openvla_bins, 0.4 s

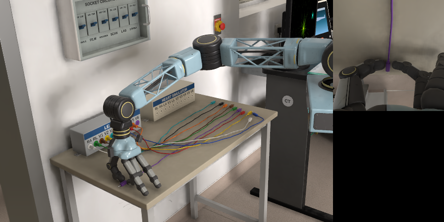R -145 254 1482, 5 95 29, 77 15 -62, 15, tips 0 -21 158, 30 125 157, 0 18 160, -30 122 160. Base. Camera 799, -6 -92 -38

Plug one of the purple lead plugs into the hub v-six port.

128 128 128 128 128 128 9 128 132 128 128 128 128 128 124 128 128 127 129 128 128 128
